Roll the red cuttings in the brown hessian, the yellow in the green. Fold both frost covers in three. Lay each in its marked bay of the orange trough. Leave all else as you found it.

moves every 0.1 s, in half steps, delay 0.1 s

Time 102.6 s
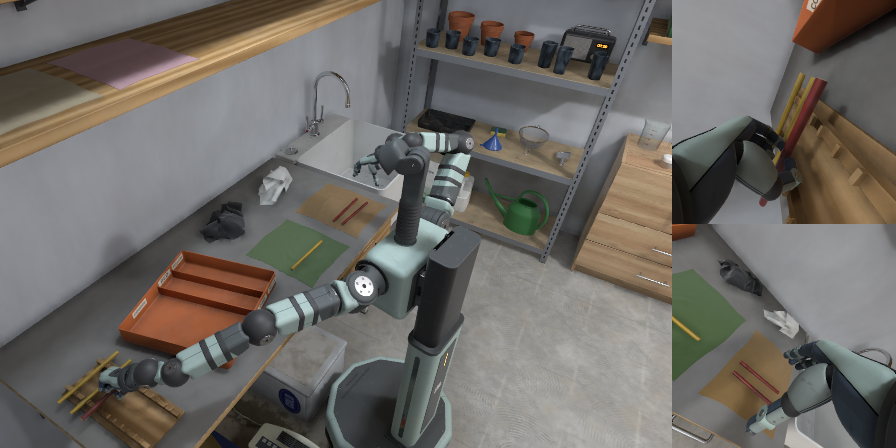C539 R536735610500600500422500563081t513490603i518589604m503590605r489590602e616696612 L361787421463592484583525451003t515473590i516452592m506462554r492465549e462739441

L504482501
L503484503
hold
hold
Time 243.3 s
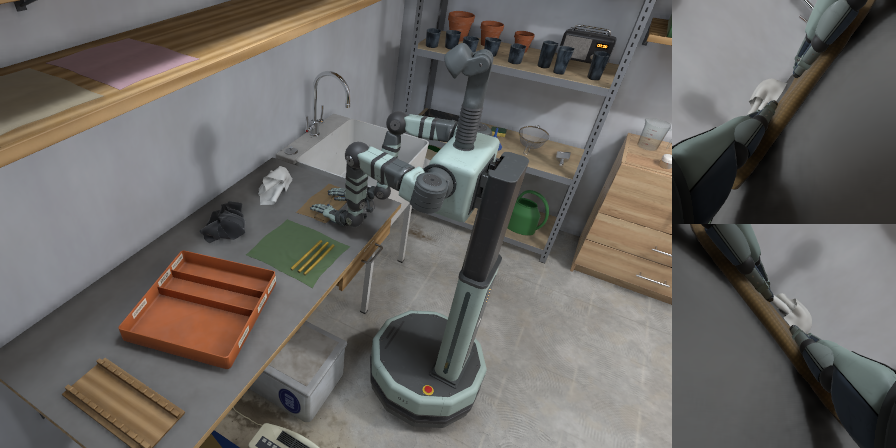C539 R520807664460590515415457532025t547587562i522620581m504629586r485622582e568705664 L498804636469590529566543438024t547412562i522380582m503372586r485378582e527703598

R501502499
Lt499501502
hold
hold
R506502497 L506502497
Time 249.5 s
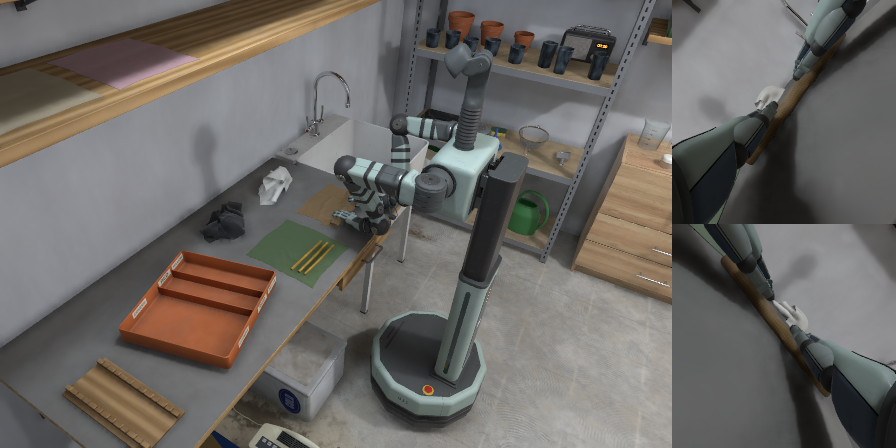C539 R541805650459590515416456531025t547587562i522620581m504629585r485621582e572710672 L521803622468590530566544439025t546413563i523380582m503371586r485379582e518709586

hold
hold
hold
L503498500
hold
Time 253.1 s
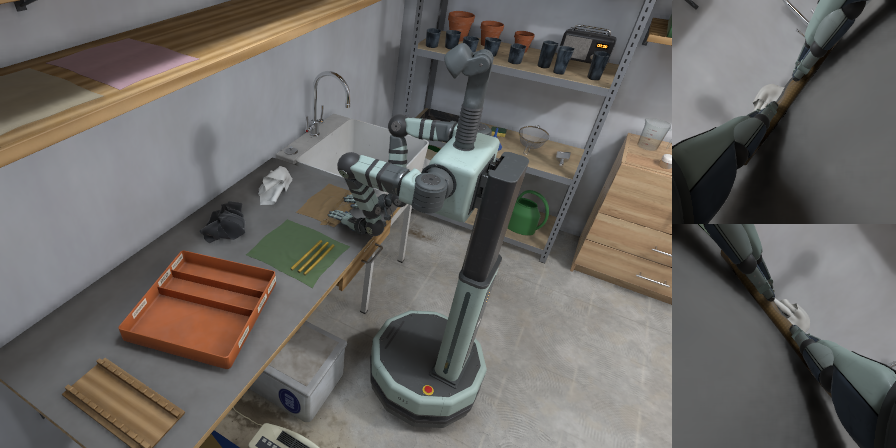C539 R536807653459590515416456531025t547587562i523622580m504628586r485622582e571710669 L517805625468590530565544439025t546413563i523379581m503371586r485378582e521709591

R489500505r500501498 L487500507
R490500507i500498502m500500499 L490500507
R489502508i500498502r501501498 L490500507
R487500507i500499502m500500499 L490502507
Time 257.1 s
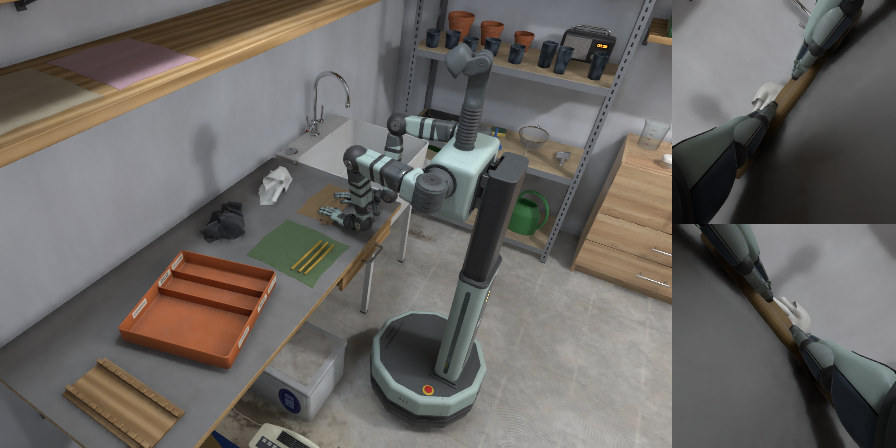C539 R525807660458590515416456531025t547587563i522620581m504629586r486618586e569706665 L505805632468589531565545439025t546413562i522380581m503371586r485378582e526705596

R489502508t499499501 L490502507
R490500507 L490500507
R490502507 L487502507t501501501
R489502508 L486502508
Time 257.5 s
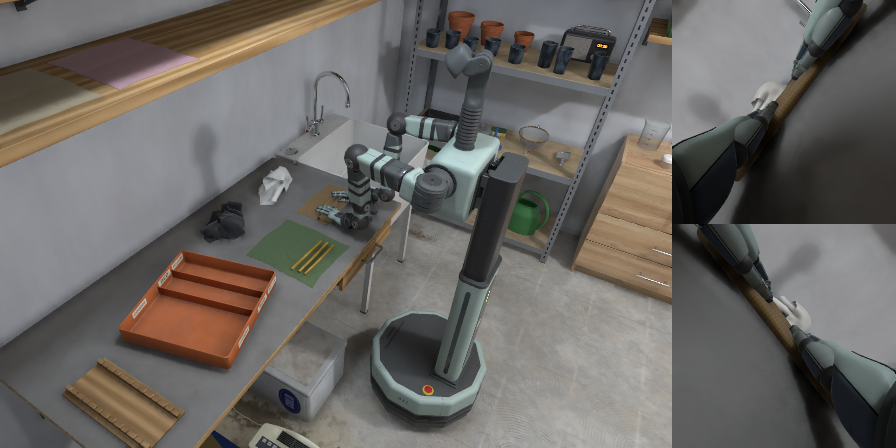C539 R523807661458590515416456531025t546587563i522620581m504629586r486619586e568705665 L503805634468589531565545439025t547413563i522380581m503371586r485378582e527704597

R489502508t498500501 L489502508
R490502507 L490502507
R490502507t497500501 L489502508
R489502508t497500501 L489502508
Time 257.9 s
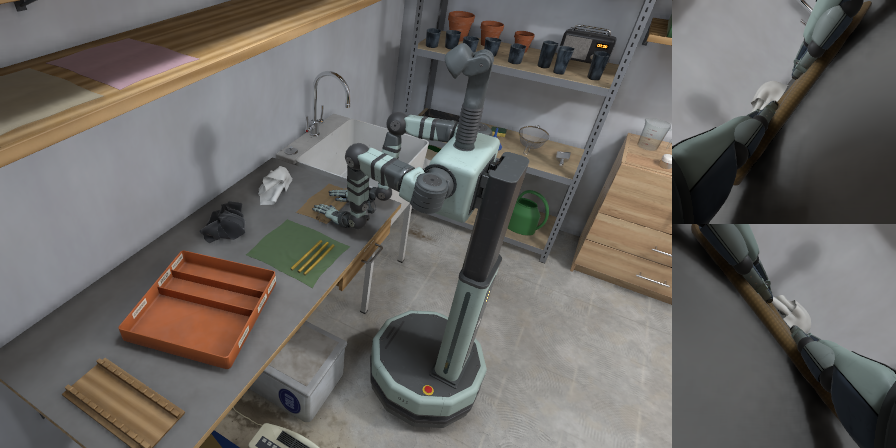C539 R520807663458590515416456531025t546587562i522620581m504629586r486619585e568705665 L500805635468589531565545439025t547413562i522380581m503371586r485378582e527704598

R490502507 L490502507
R494502506t498500501
hold
hold
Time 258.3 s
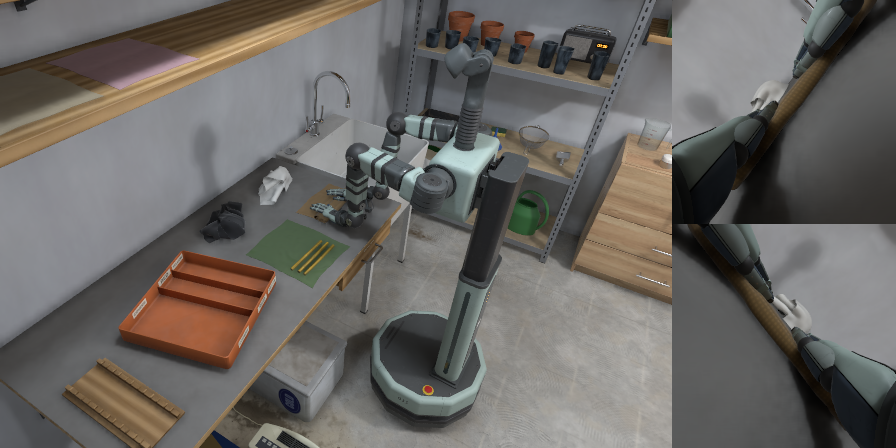C539 R518807664459590515416456531025t543587562i522620581m504629586r486619585e568705664 L498804637468589531565545439025t547413562i522380581m503371586r485378582e528704598

hold
hold
hold
R501490499 L501492499
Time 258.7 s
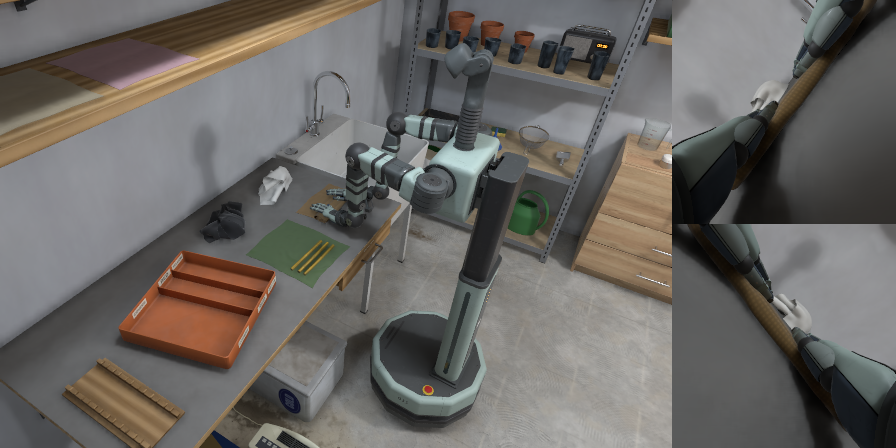C539 R518807664459590515416456531025t543587562i522620581m504629586r486619585e568705664 L498804637468589531565545439025t547413562i522380581m503371586r485378582e528704598

R504480499t499500500 L503480497t500501502e493482493
R511470495t501501500 L509472494e483474480
R521466485t503500500 L519468488t499499499
R534474478500498500500t504500500 L530474482499500499500
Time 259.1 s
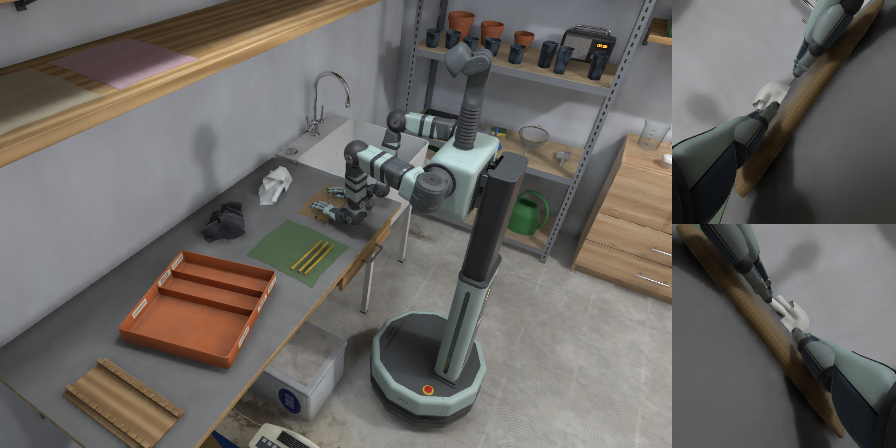C539 R519803664459590515416456531024t543588563i522620581m504629586r486619585e569702665 L499801636468590531565544439026t547414564i522380581m503371586r485378582e526700596

R540482475 L534482478
R544494474r500499500 L541494474t501500499
R543500475t501500500r500502497 L541500474
R536504479t499500500 L536502479t499500500
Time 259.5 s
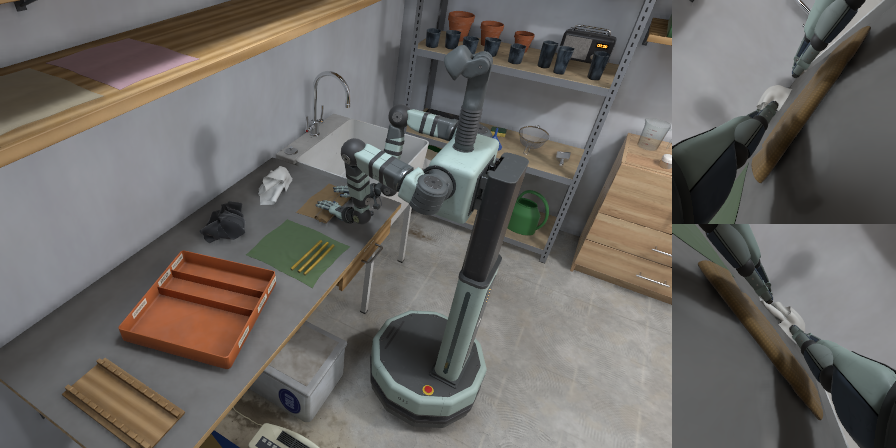C539 R528799659459590515415456531025t547587563i522620581m504629586r486618586e571700669 L507798631468590530566544438025t547413562i522380581m503371586r485378582e522698592

R526506483t501500500 L526502483t499500500
R514502489 L514500492
Rt501500500
L503500500
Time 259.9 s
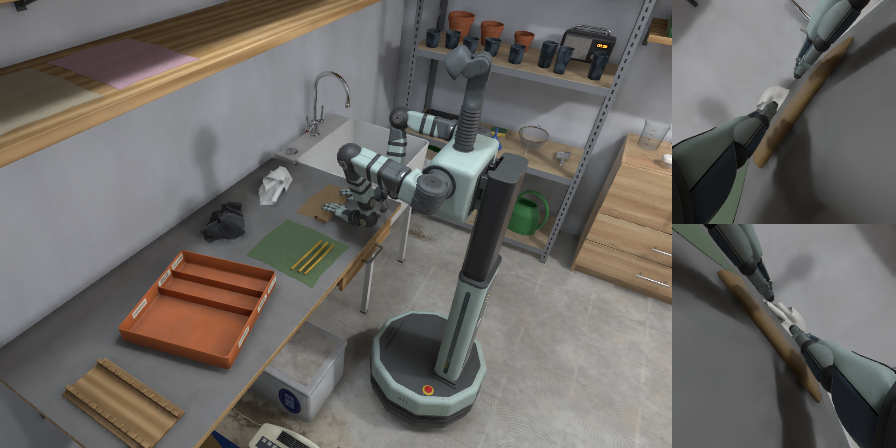C539 R532800656459590515415456531025t547587563i522620581m504629586r486619586e571702671 L511798628468590530566544439025t546413562i522380581m503371586r485378582e521700590

Rt499500500
hold
hold
R497508503 L497508500
R491516506 L494516503499500501500
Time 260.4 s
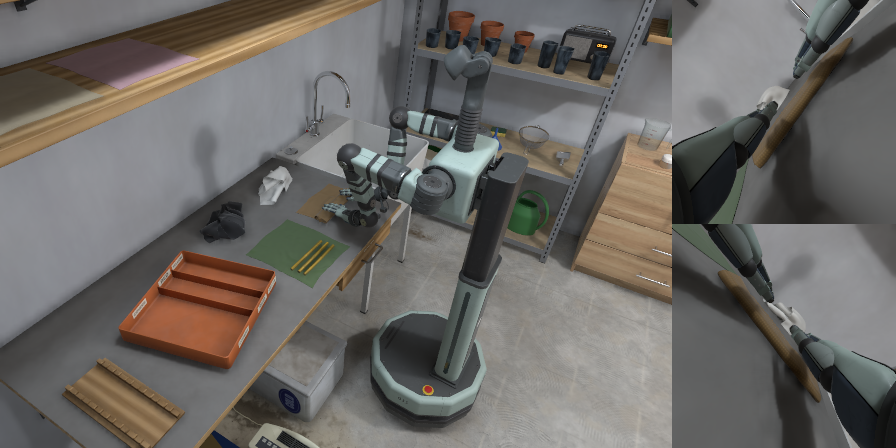C539 R532800656459590515415456531025t547587563i522620581m504629586r486619585e571702671 L511798628468590530566544438025t546413562i522380581m503371586r485378582e521700590

R490520504 L491518506
R490518504501502501500 L491516506
L497510503
R500502500
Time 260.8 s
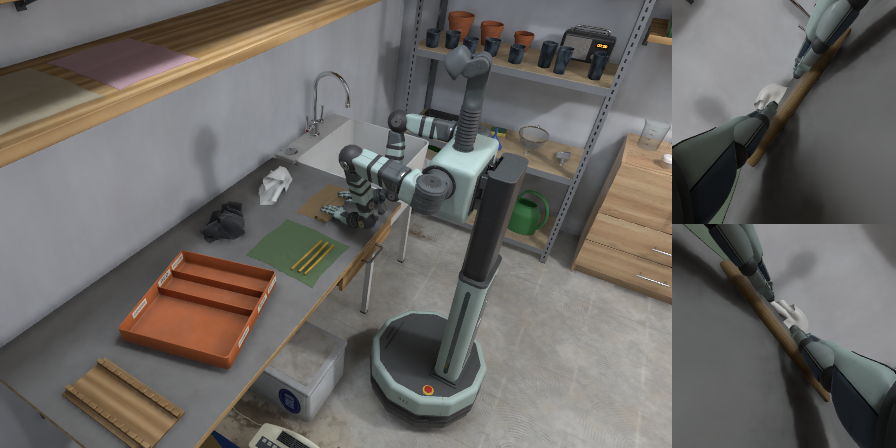C539 R530805657459590516416456531025t547587563i522620581m504629586r486619585e570705668 L509802630468590529566543438025t546413562i522380581m503371586r485378582e522703592

hold
L501498499
hold
hold
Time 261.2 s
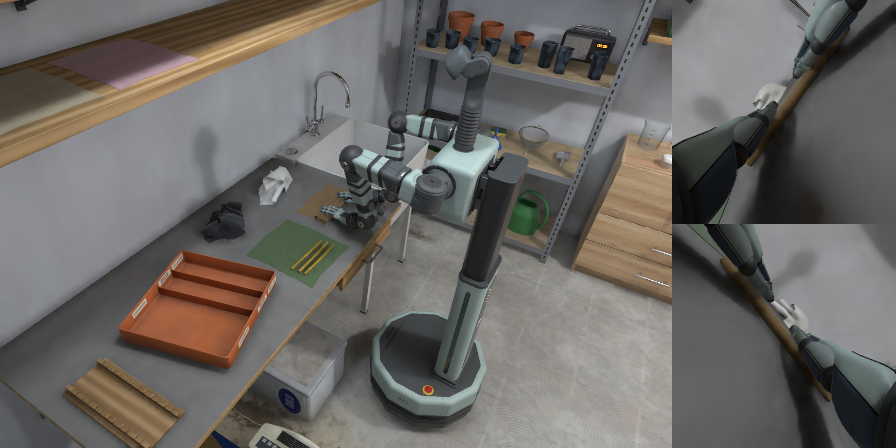C539 R530805657458590516416456531025t547587563i522620581m504629586r486619585e570705668 L509803630468590529566543438025t546413562i522380581m503371586r485378582e522703592

hold
R501500499 L503500500
R501502499 L501502499
Rr500499500 L501502499
R503502500r499502497 L501502499
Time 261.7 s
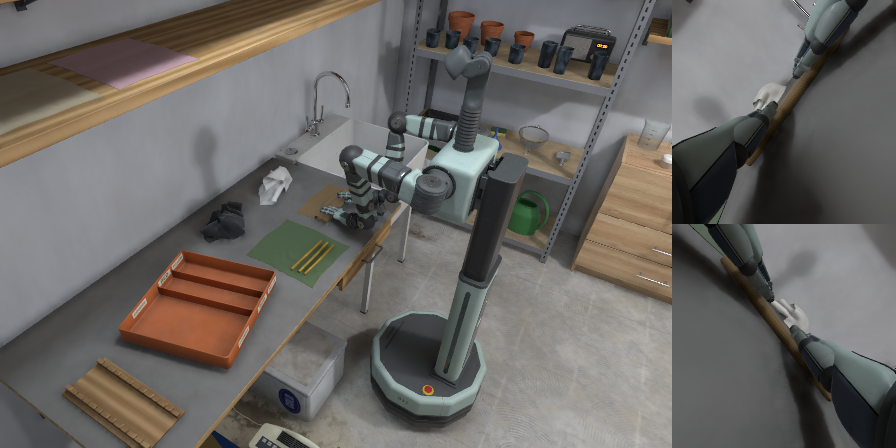C539 R530805657458590516416456531025t547587563i522620581m504629586r486619585e570706668 L509803630468590529565543438025t546413562i522380581m503371586r485378582e523703592

R503504500 L503502500
Rr499504495 L503502500
R501502499r499504495 L501502499
R501502499r499503495 L501502499
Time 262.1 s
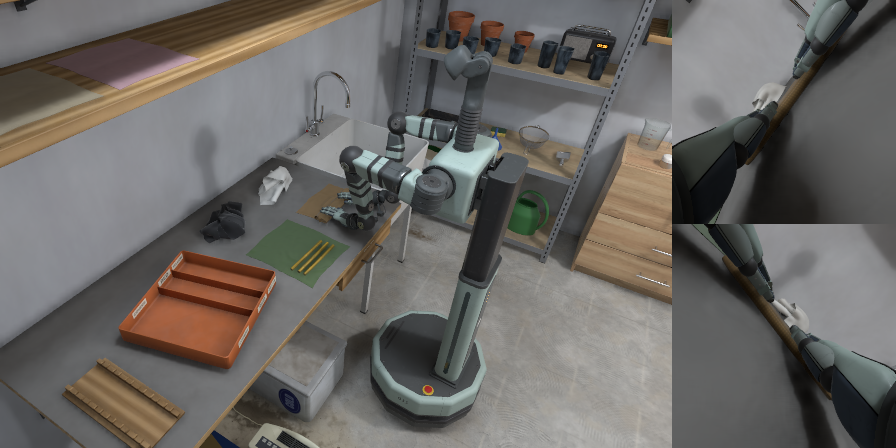C539 R530806657458590516416455531025t547587563i522620581m504629586r485620585e570706668 L509804630468590529566543438025t546413562i522380581m503371586r485378582e523704593

R501502499r500501498
R501502499 L501502499
R503502500r500500498
R503504500r500501498 L504502499
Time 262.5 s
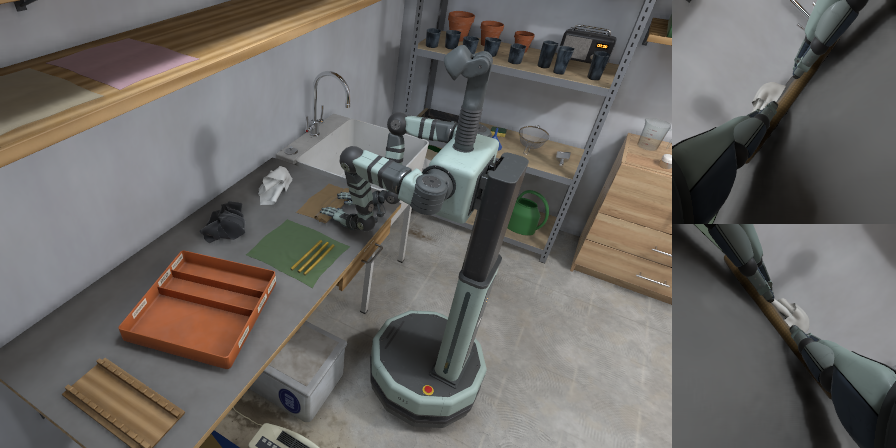C539 R530806657458589516416455531025t547587563i522620581m504629586r485620584e569707667 L509804630468590529565544438025t546413562i522380581m503371585r485378582e523704593

Rr500501497
R501502499499500499500r499501496 L501500499
R501500499 Lm501501501
Rr499501494
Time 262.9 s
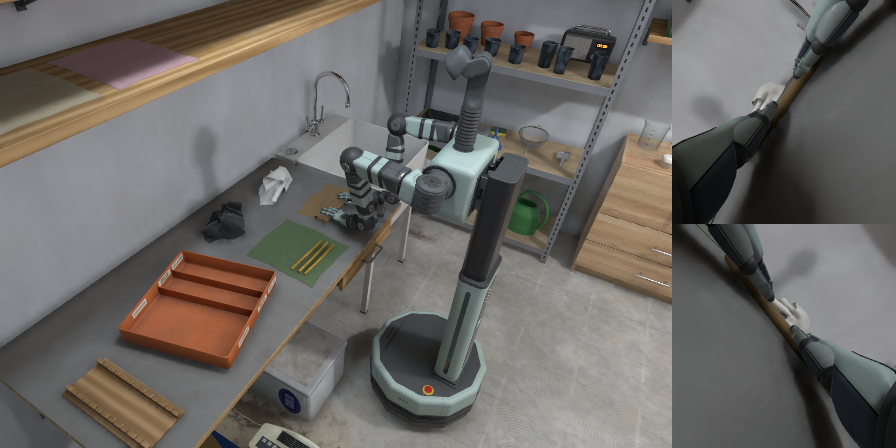C539 R530807657458590516416456531026t547587563i522621581m504629585r485622581e569707667 L509804630468590529565544438025t546413562i522380581m503370585r485378582e523705593

Rm500499500r500501497
Rr500502499 Lm500502502
R500500500r500499504 L500500500
R494500503m500499501 L494500503r501501500
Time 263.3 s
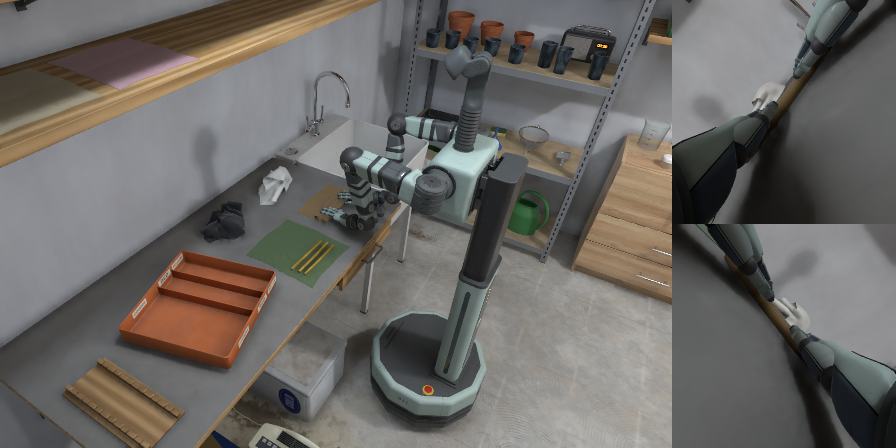C539 R530807657459590515416456531025t547587563i522621581m504629585r485624578e569707667 L509804630468590529565544438025t546413562i522380581m504371585r485378582e523705593

R490500507r500499503 L490500507r500501500
R487500507r500499501 L487502510
R486502508 L487500510
R486502508i500499501 L487500507
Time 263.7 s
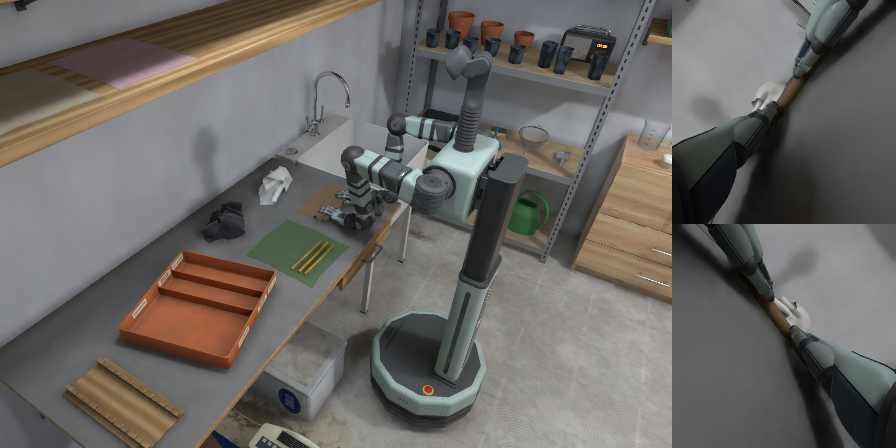C539 R527807659458590515416456531026t547587563i522622580m504628586r485622581e569706666 L506804632468590529565544438025t546413562i522379581m504372586r485378581e524704594

R486500508 L486500508500500500500r500501501
R486500508i500498503m500501500 L486500508m500499500r500500501
R489500508i500498503 L487500510
R489500508r500500501 L486500508i500502503
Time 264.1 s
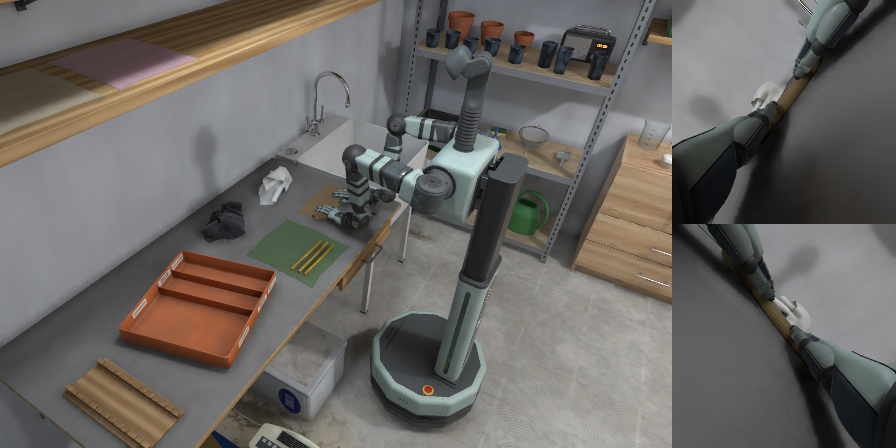C539 R524807661458590515416456531026t547587562i522622580m504630585r485621581e568706665 L503805634468590530565544438026t546413562i522378580m504371586r485378582e525704595

R486500508i500497503m500500499 L486500508m500500499
R486502508m500499500 L486500508m500499498
R486502508 L487502510
R487502510t499500501m500499500 L487502510m500499498
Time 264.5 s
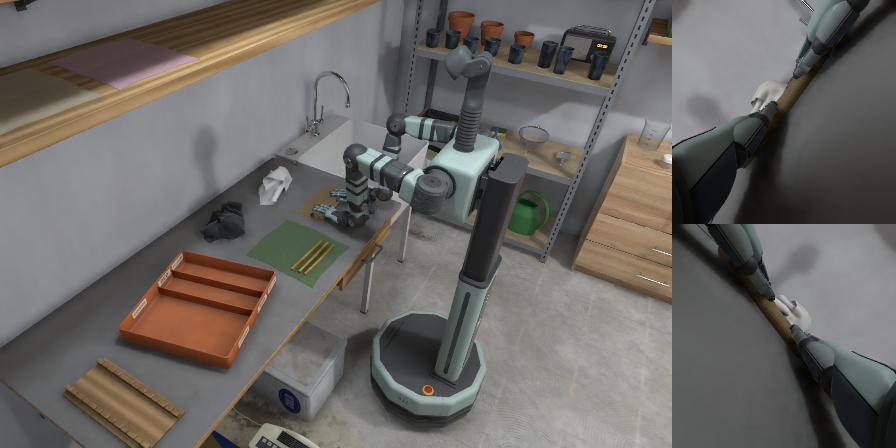C539 R521807663458589516416455531024t547587562i522619583m504628587r485621582e568706664 L500804635468590530565544438024t546413562i523380582m504372587r485379582e526703596

R487502510i500501500 L486502508
R487502510i500501499m500500499r500500499 L486502508t500501501i500501500m500499498
R487502510i500501499m500500498 L489502508t500501502i500500499
R489502508t499500502m500504494 L487500507t501501502
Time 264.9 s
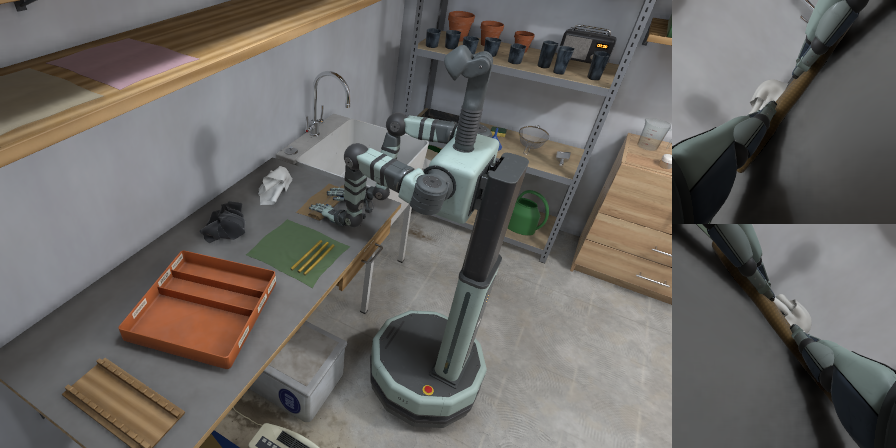C539 R518807665458589515416455531023t547588561i522620582m504626589r485621582e568705664 L497804637468590530565544438023t546412561i522381583m504373589r485379582e526703597

R489502508m500505492 L487502507t501501502
R487502510m500505491 L486502508
R487502510t499499502m500500499 L487502510t500501502
R487502510t498499502m500499500 L487502510
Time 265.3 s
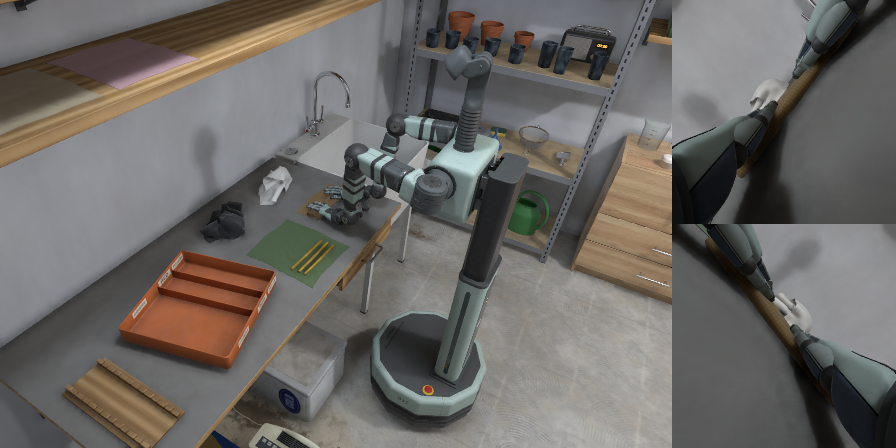C539 R514807666458590515416455531025t547587562i522620582m504630584r485621581e568705663 L494804639468590530565544439023t547412562i523380581m504373589r485379582e527703597

R487502510r500500501 L486504508
R487504510 L486504508
R489504508 L487502507
R489504508 L489502508
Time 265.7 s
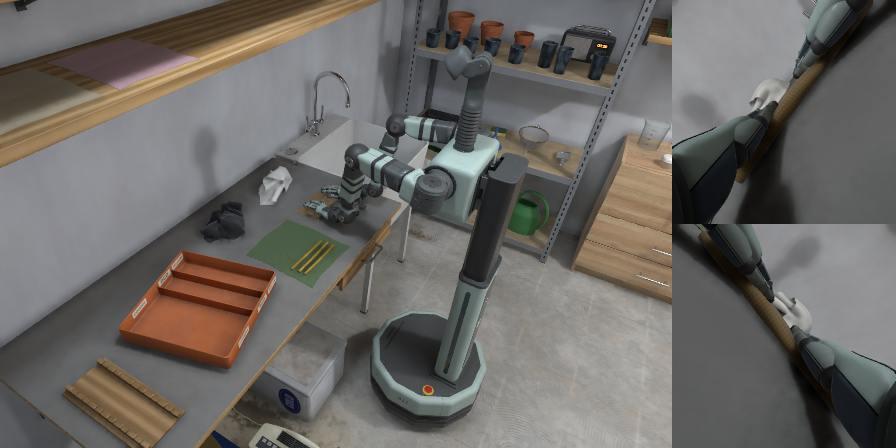C539 R511807668458590515416455531024t546587562i522620582m504628585r485622582e567706663 L490804641468590530565544439023t547413563i523380581m504373589r485379582e527704597

R489502508t500499502 L489502508
R487502510 L489504508
R489504508r500500499 L489504508
R494502506 Lt501501501
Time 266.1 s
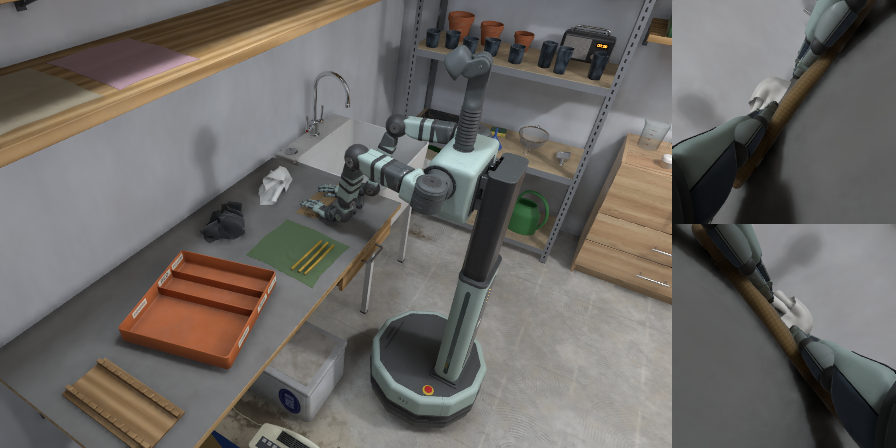C539 R508807670458590515416456531025t547587563i522620582m504628585r485621582e567706663 L487804643468590530565544439024t546413563i523380581m504373589r485379582e527704597

L500502500
Rt499500501
Rt498500501
hold
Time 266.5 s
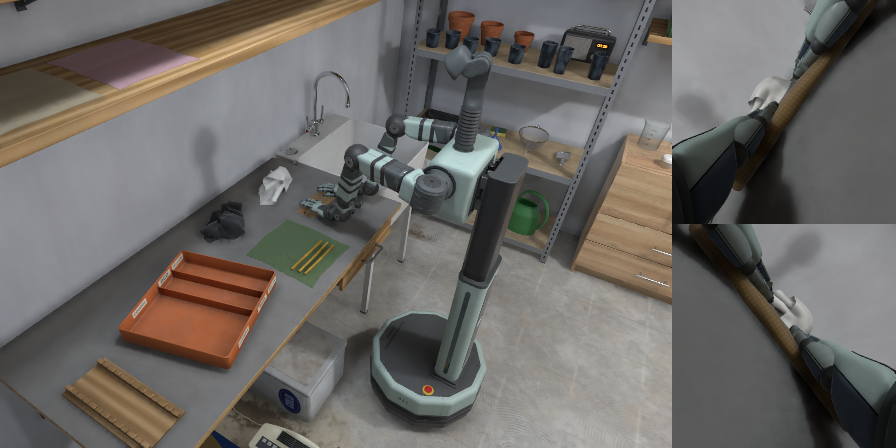C539 R507807671458590515416456531025t546587563i522620582m504628585r485621581e567706663 L486804644468590530565544438024t547413563i523380581m504373589r485379582e527704597

hold
R504494499t498500500 L504492499
R504482499t498500500 L504482499t501500500e490488490
R510468496t498501500 L509472494e485474481
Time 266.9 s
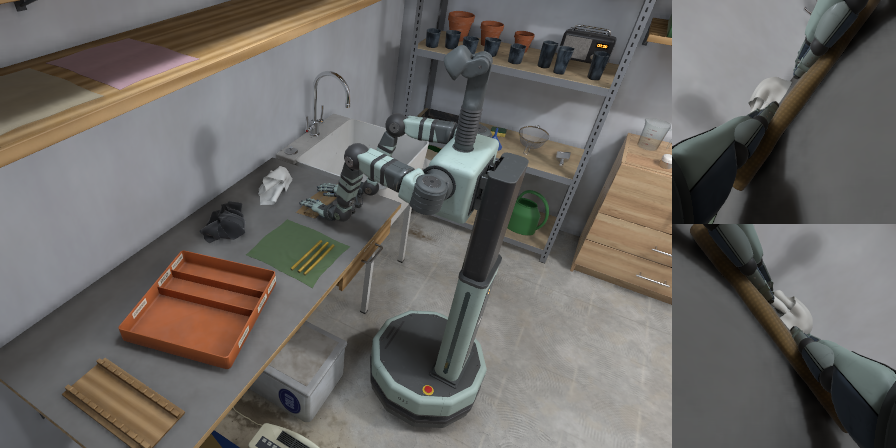C539 R507805671459590515416456531024t544587563i522620582m504628585r485621581e567704663 L487802644468590529565544438024t547414564i523380581m504373589r485379582e526703596

R517462489t500501500 L517466489
R530466482t501501500 L529470483
R540478478t503500500 L537480478
R543490475 L541492474t499499500
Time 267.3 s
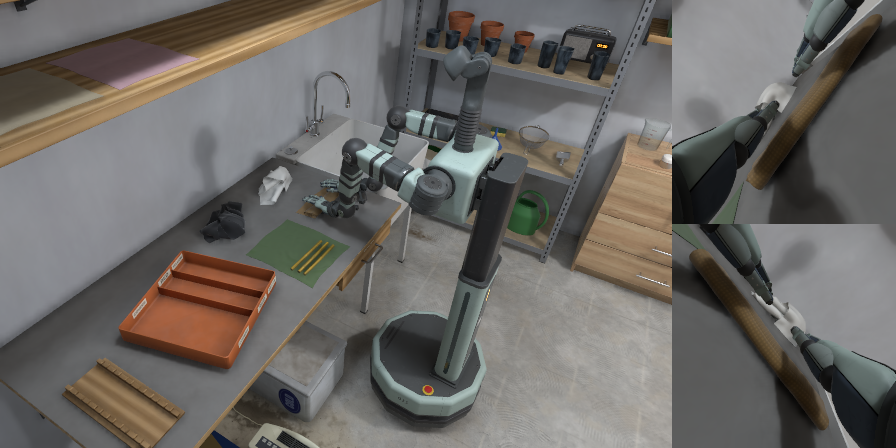C539 R513799668459590516416456531024t545588563i522620582m504628585r485621581e568697664 L492797640468590530565544438024t548413563i523380581m504373589r485379582e525696594

R540500475 L540498475
R533502479t501500500 L534502481
R524502485 L526502483
R513502490t500500499
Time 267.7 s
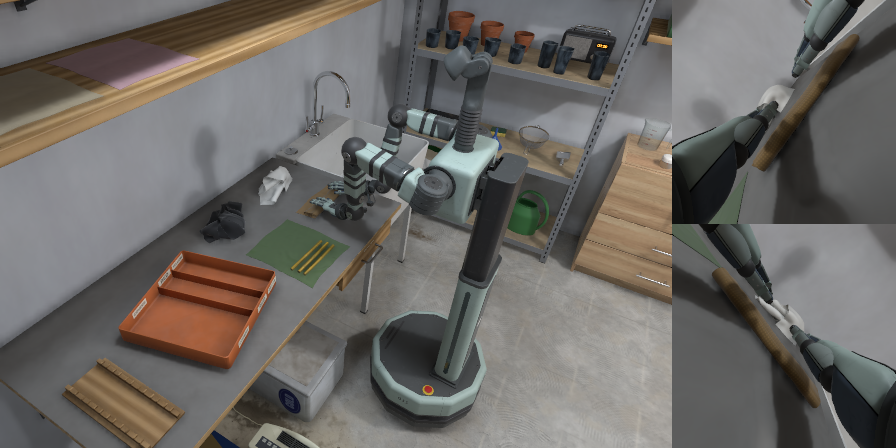C539 R520799664459590516416456531025t547587563i522620582m504628585r485621581e569697665 L499797636468590530565544438024t547413563i523380581m504373589r485379582e524696593

R507500496t499501500
Rt497501500 L501500499
Rt499500500
R500502500t495502500
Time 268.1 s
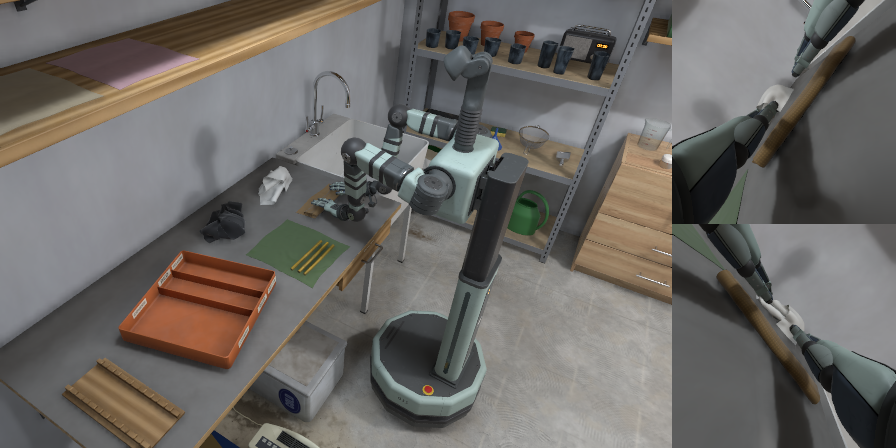C539 R521799663459590515416456531024t547587562i522620582m504628585r485621581e569698666 L500797636468590530565544438024t547413563i523380581m504373589r485379582e524696593

R497512500 L499510501
R494522503t502499500 L497522503
R493526504t499500500 L494526503501500499500
R491524503t501499500 L494524503
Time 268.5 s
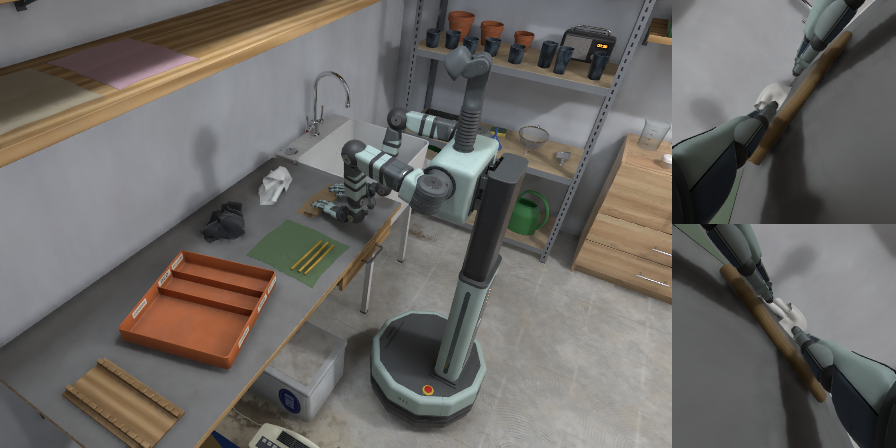C539 R520802664459590516416456531024t545588562i522620582m504628585r485621581e568700665 L499800636468590530565544438024t547413563i523380581m504373589r485379582e524699594

R496514501t501500500 L497514503
hold
L501498499
Lm500497496
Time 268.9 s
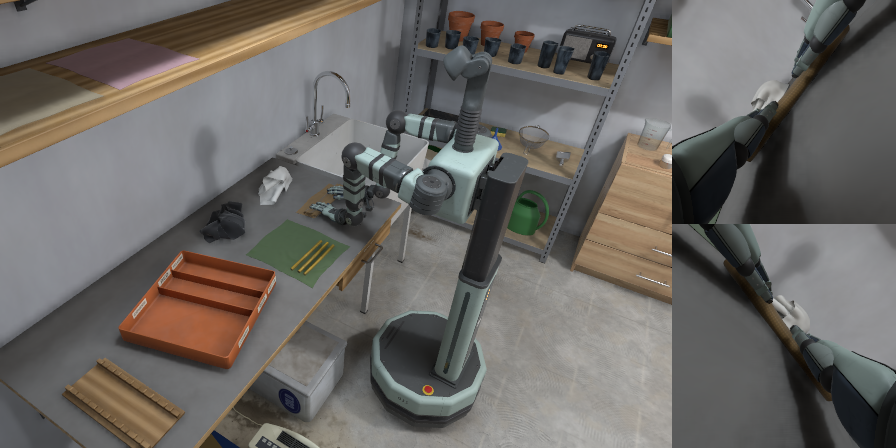C539 R519805664459590515416456531024t546588562i522620582m504628585r485621581e568703664 L498803637468590530566544438024t547413563i523380581m504373588r485379582e525702595

R501500499t501500500 Lm500497495
Lm500497497
hold
Rt498501500
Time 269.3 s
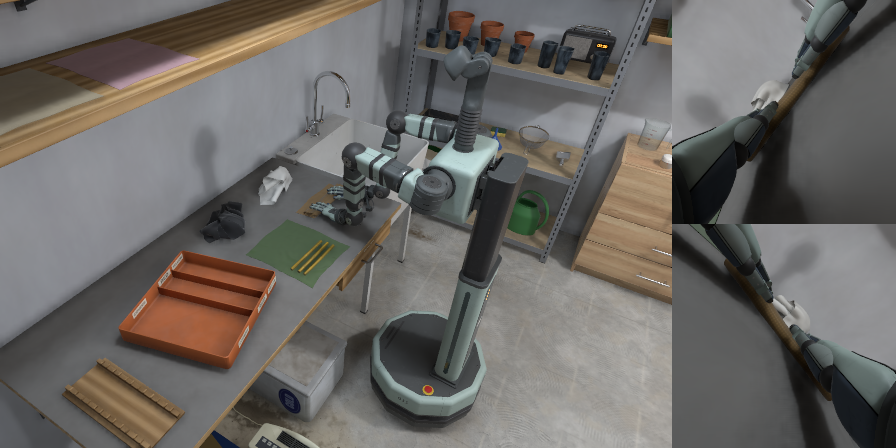C539 R519805664459590515416456531024t548587562i522620582m504628585r485621581e568703664 L498803637468590530566544438025t547413563i523380581m504372587r485379582e525702595

Rt497501500 Lm500499498
hold
Rt499500500 Lm500501500
Rt502499500
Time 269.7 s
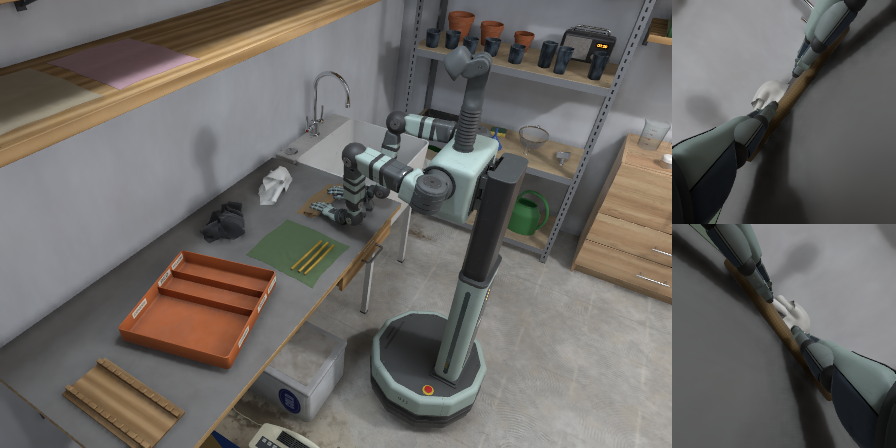C539 R519805664459590515416456531024t545588562i522620582m504628585r485621581e568703664 L498803637468590530566544438025t547413563i523380581m504370585r485379582e525702595

Rt502499500 L500500500
R501500499
R501502499 L501502499
R501504499
L501502499
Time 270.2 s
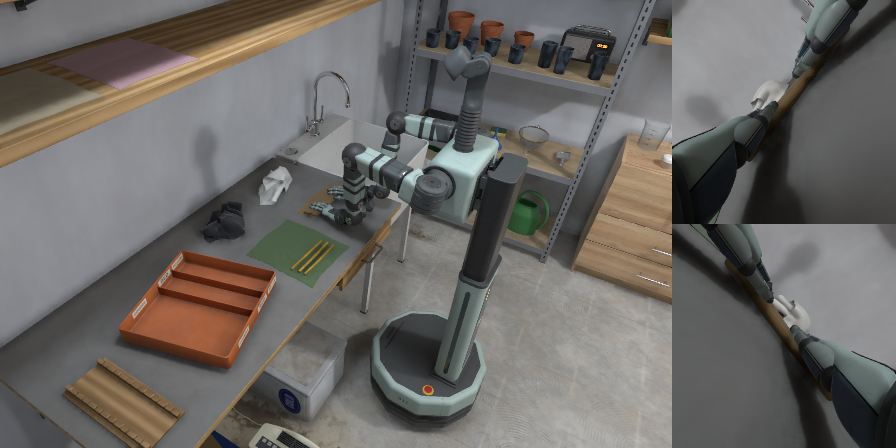C539 R519806664459590515416456531024t547587562i522620582m504628585r485621581e568704664 L498803637468590530566544438024t547413563i523380581m504372585r485379582e525702595

R503502500 L501502499
R503502500 L503504497
R501502499r500500501
R501504499 L501502499
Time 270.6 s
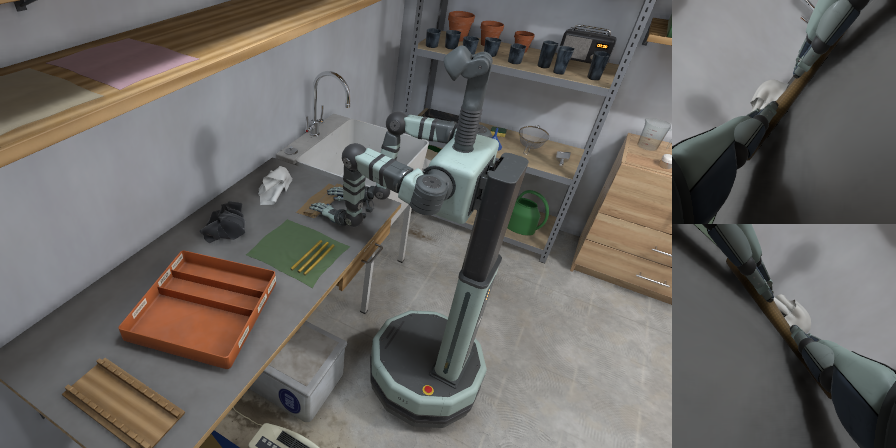C539 R519806664459590515416456531025t547587562i523621581m504628585r485621581e568704664 L498804637468590530566544438025t547413563i523380581m504372585r485378582e525703595

Li500500501
R501504499 L503502500
Rm500500501 Lm500500501
hold
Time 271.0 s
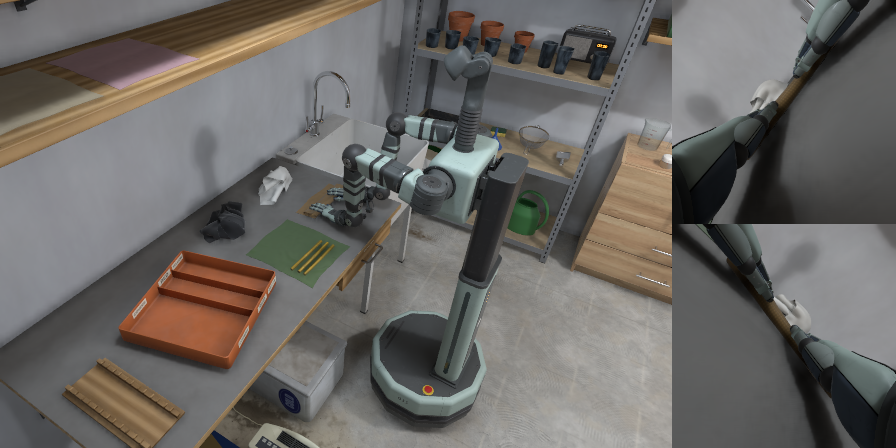C539 R519807664458589516416455531026t547587562i522622580m504629585r485622582e568705663 L498804637468590530565544439026t547413563i523378580m504371585r485378581e525703595

Ri500498502r501499500 L501500499500500500500
Li500502502
Rm500499502
Ri500497503
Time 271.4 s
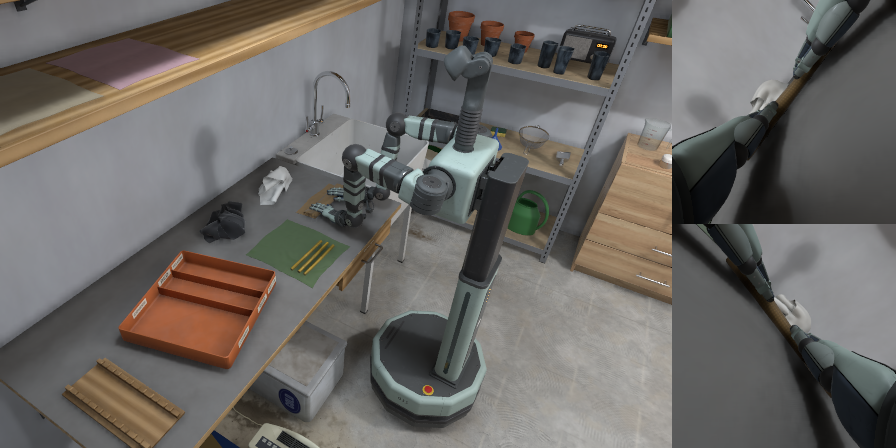C539 R518807664458589516416455531026t547587562i522621580m504630585r485622581e568705663 L498804637468590531565544439026t547413563i523379580m504371585r485378581e525703595

Rr500499502 Li500502502
Rm500500499 Lr501501501
R503502500r500500501 L500500500i499502503
R496502504 L494502503m500501501
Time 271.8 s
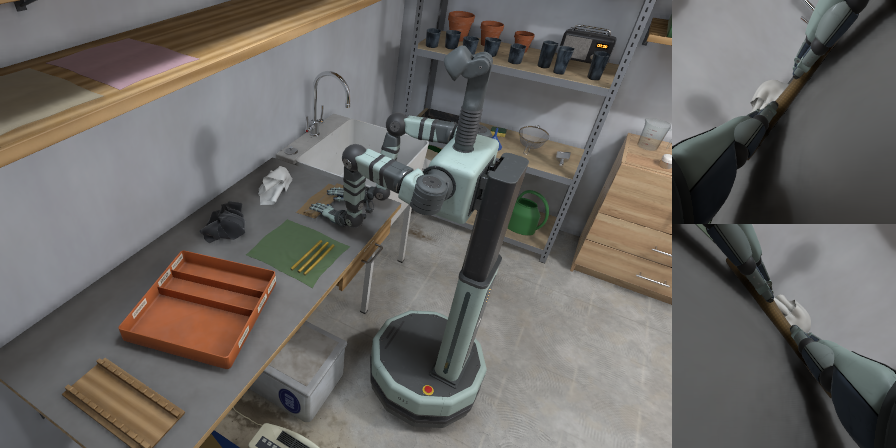C539 R518807664458589516416455531025t547587562i522621581m504629586r485622582e568705663 L498804637468590530565544439026t547413563i523379580m504371585r485378582e525703595

R490502507i500498503 L487502507i499503503
R487502507 L484500510i500502502
R486502508m500501498 L486500511r500501500
R486502508i500497503m500501497 L487500510i500503503r499500500
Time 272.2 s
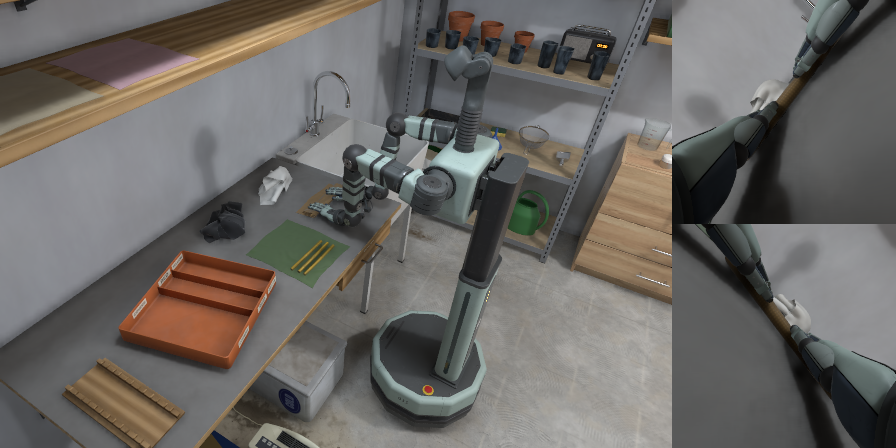C539 R516807665458589516416455531025t547587562i523621581m504629586r485622582e567705663 L495804638468590531565544439025t547413563i522379581m504372586r486379582e525704595

R487502510m500501497 L486500508
R487502510m500501497 L486502508
R487502507m499501495 L486500508i500503503
R487502507i499498503m499502494 L487500510
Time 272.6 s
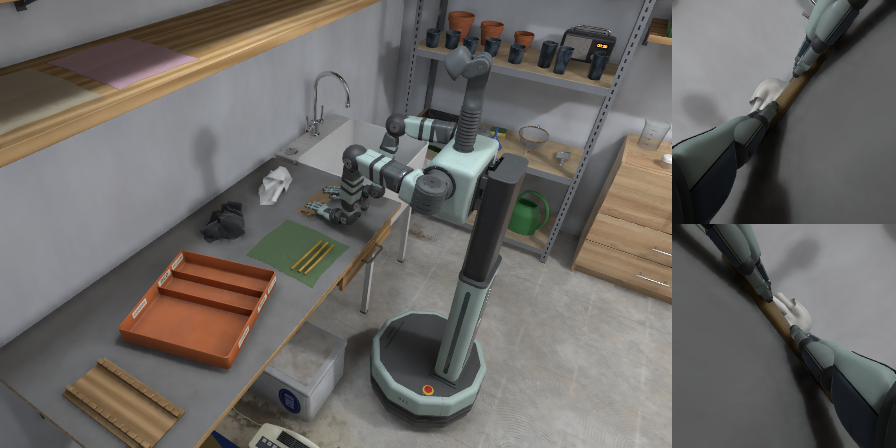C539 R513807668458589516416455531025t547587562i523620582m504629586r485622582e567706662 L492805640468590530565544439024t547413563i522380581m504372586r485379582e525704596

R487502510m500502496 L487500510
R487500510m500498503 L487502510
R486500508m500498505 L486502508i501501501
R486502508i499498502m500498504 L486502508i501500501
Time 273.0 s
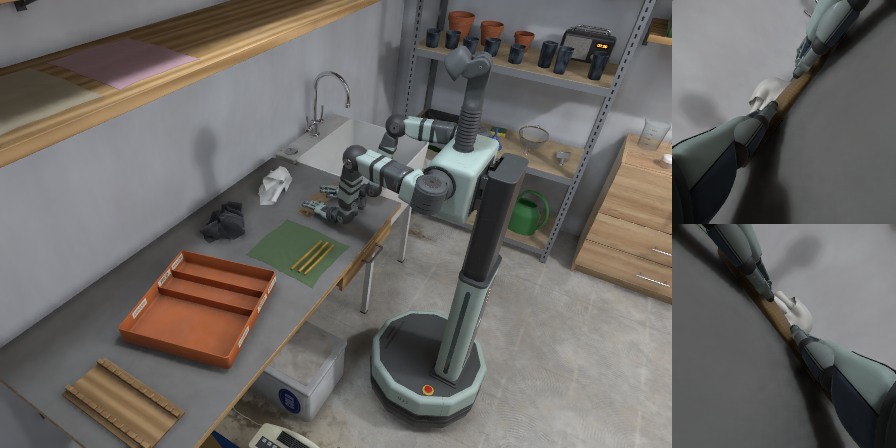C539 R510807669458590516416455531026t547587562i523620582m503631582r485622582e567706662 L489804642468590531565544439023t547412562i522381583m504372586r485379582e525705596

R487502510t500500501 L487500510i501500500
R487502510i500499500 L487502510
R487500510 L487502510i500500499
R487500510 L487502510i500499499
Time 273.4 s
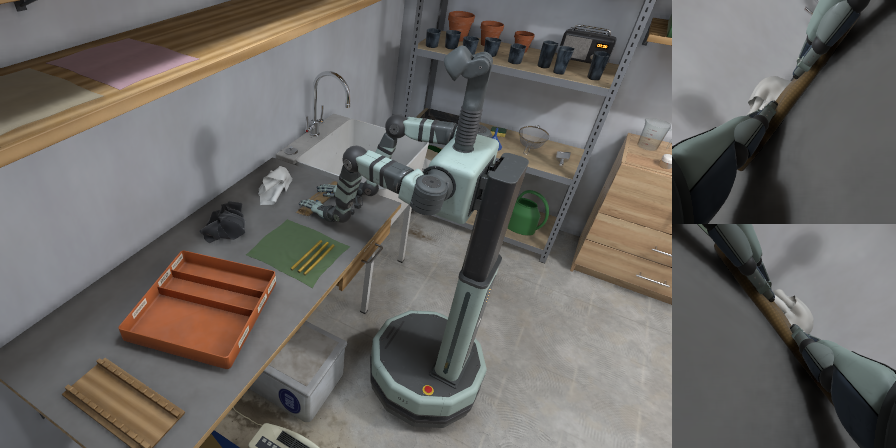C539 R507807671458590515416456531024t547588562i522619583m503629585r485622582e567707662 L486804644468590531565544439023t547412562i523381583m504372586r485379582e525705596

R487500510t499500502i500502498 L487500510
R484502510 L486502508t500501502i499499499
R486502508t500499502 L486502508
R487502510t498500502 L487502507
